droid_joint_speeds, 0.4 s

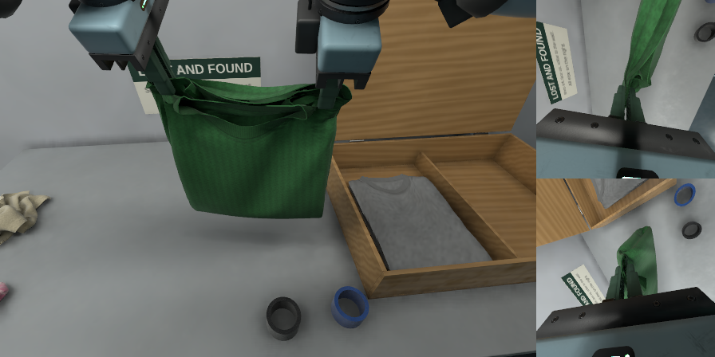R joints 137 19 -85 98 95 -96 -11, 470 -37 458, 43 -1 -90, -90 -1 -43, 7. L joints 131 40 -76 107 93 -103 157, 475 182 464, 42 0 -91, -91 -1 -42, 5. Torso joints 474. Base. Head 6 43. Camera 150 9 599, 73 7 -68, 10 -100 0

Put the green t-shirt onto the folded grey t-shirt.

[0.00, -0.01, 0.00, -0.01, 0.00, 0.00, 0.00, 0.96, 0.00, 0.01, 0.00, 0.00, 0.00, 0.00, -0.01, 0.98, 0.000, 0.012, -0.180, 0.054, 0.00, 0.00]
